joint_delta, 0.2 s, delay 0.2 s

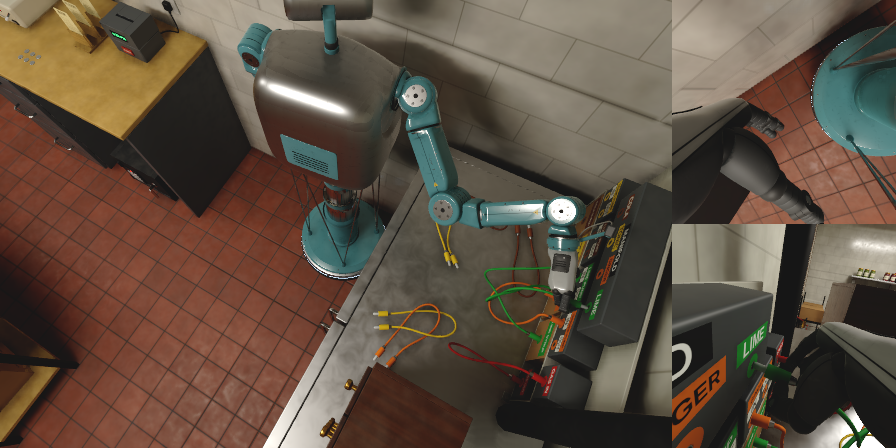R joints -49 32 115 88 -15 -97 89, -323 -752 1321, -32 -53 -79, -95 18 26, 3, tips 18 35 106, 18 61 108, 7 45 63. L joints 6 6 -33 24 18 -38 25, 93 230 657, -75 -4 -66, -65 -16 75, 96, tips 15 12 123, 21 -106 124, 4 -106 125. Torso joints 526. Base. Camera -701 -373 2282, 33 20 -92, 41 -91 -5

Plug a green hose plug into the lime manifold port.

R494515503485498499500497t500504499i501496498m500501499 L499500500502499499502500m500500500
